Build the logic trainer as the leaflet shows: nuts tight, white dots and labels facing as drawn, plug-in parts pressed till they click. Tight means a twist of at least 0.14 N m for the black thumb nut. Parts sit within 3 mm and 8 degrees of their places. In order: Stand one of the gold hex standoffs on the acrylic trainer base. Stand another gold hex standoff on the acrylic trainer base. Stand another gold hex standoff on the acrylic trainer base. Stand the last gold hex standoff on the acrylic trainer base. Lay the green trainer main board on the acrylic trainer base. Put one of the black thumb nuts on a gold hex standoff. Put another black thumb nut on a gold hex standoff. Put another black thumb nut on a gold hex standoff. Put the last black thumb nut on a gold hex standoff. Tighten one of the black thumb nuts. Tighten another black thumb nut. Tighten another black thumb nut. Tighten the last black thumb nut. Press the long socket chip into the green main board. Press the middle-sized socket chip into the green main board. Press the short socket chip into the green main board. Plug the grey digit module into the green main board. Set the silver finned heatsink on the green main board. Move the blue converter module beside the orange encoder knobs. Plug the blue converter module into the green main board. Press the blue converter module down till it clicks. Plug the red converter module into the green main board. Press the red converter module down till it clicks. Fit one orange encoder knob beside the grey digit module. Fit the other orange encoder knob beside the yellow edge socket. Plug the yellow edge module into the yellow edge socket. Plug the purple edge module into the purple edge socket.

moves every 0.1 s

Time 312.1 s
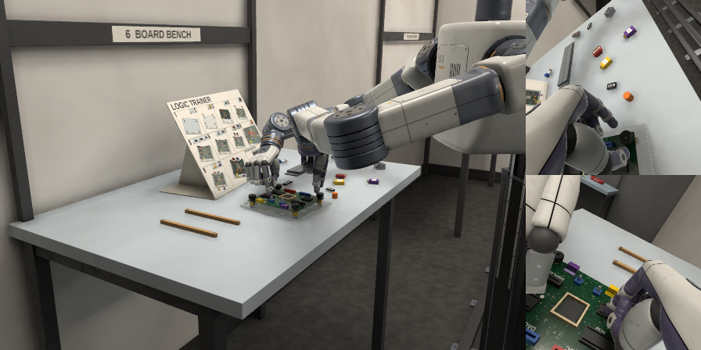C515 R502596564508593463448472419000t521544580i517549625m506543575r490540566l478539560e578553644 L535588560500600501469501405017t515475624i515431626m506457574r490460566l478461559e538537457

L482490481499480499500
Ri498509502 L482495481500480499500
Ri497510502 L482498480500480500500e503490476
L482500480499479500500e504492477
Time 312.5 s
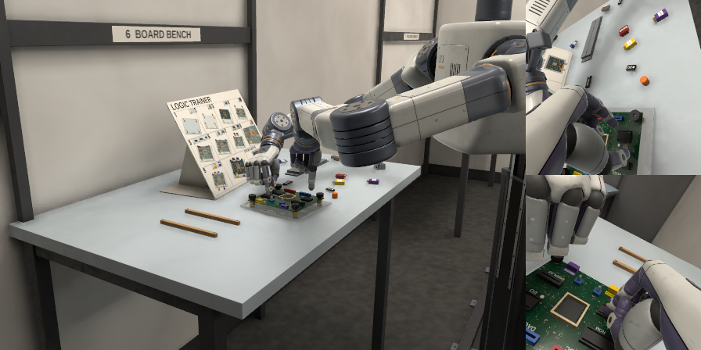C515 R502596564508593463448472419000t521544580i517548625m506543575r490540566l478539560e578553644 L529585551500600501497501400017t515475624i515431626m506457574r490460566l478461559e539533446

L481502480499479499500e505496479
Ri497511502 L481503480500480499500
L481504479500481500500
L482506480499483500500
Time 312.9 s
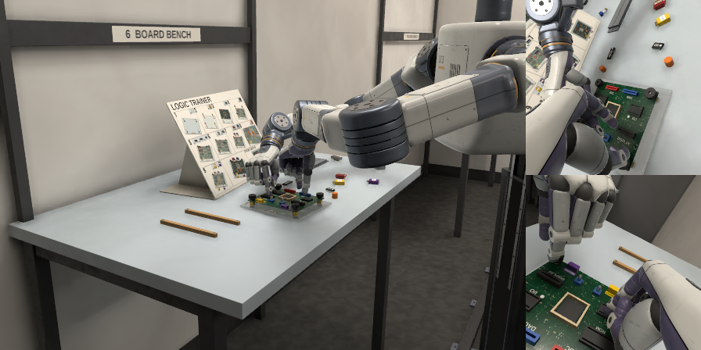C515 R502596564508593463448472419000t521544580i517549625m506543575r490540566l478539560e578554645 L522585543500600500526500403017t515475624i515431626m506457574r490460566l478461559e541532438

Ri497511502 L486510485499488499500
L489512490500492499500
Ri497512502 L494509495
hold
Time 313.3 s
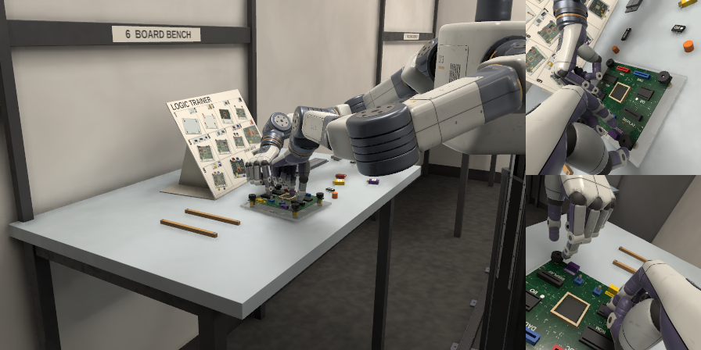C515 R502596564508593463448472419000t521544580i517549625m506543575r490540566l478539560e578554645 L519589538501600500538500407017t515475624i515431626m506457574r490460566l478461559e544534435

hold
hold
Ri497512502 L497508501499500500500t500499500i500502500
L497513501
L497516501i500501500
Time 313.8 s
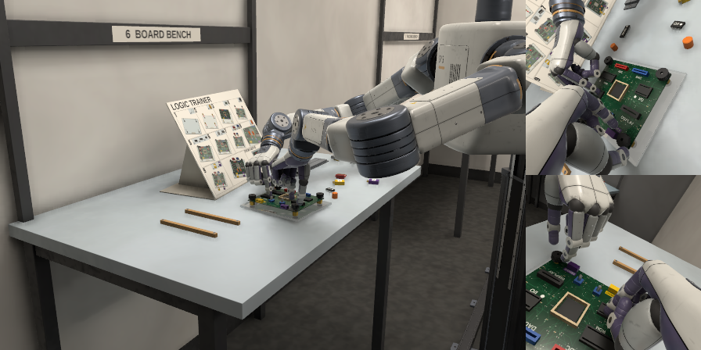C515 R502596564508593463448472419000t521544580i517549625m506543575r490540566l478539560e578554645 L518591538500600499538499407016t515475624i515432626m506457574r490460566l478461559e544535435

L497515500
Ri497513502 L498510500
L498505500
hold
